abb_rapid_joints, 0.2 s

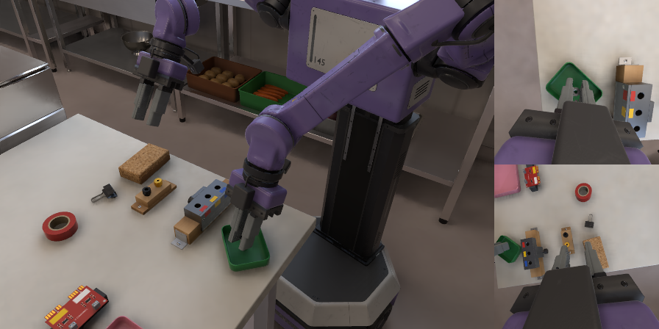R joints 147 40 37 116 -73 -51 71, 558 -175 165, 56 9 -82, 17 -98 1, 32. L joints 132 11 31 100 -59 -41 78, 574 114 38, 37 0 -93, 0 -100 0, 17. Torso joints 712. Camera 926 475 608, -56 -55 -62, -70 71 0
T_ROB_R: MoveAbsJ [146.9,39.6,37.0,116.2,-73.2,-51.0,71.1], vmax, fine, tool0;
T_ROB_R: g_MoveTo 31.7;
T_ROB_L: MoveAbsJ [132.0,11.4,30.9,100.1,-59.5,-40.8,78.0], vmax, fine, tool0;
T_ROB_L: g_MoveTo 16.5;
Set_torso [712.1];

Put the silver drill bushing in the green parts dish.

T_ROB_L: MoveAbsJ [132.1,11.3,30.8,100.4,-59.7,-40.5,78.2], vmax, fine, tool0;
T_ROB_L: g_MoveTo 31.5;
